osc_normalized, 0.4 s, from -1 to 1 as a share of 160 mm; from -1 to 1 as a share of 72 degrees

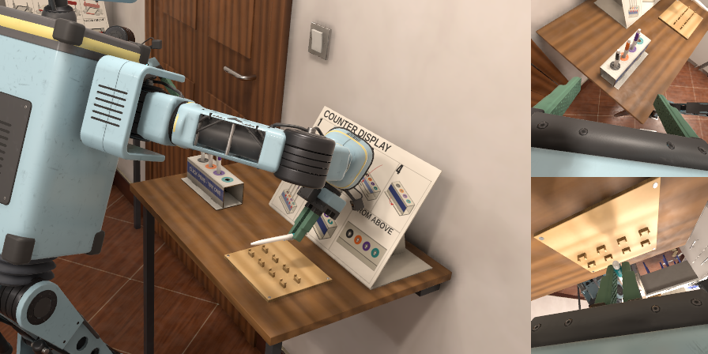R 274 -507 89, -56 26 -79, -55 -83 11, 9. L 483 30 210, 4 -70 -71, -100 -5 -1, 110. Base. Camera -890 -1028 849, 79 42 -44, 50 -86 8

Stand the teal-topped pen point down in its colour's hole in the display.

[0.080, 0.350, 0.238, -0.284, 0.137, -0.313, 0.99, 0.000, 0.000, 0.000, 0.000, 0.000, 0.000, -1.00, 0.000, 0.000, 0.000]
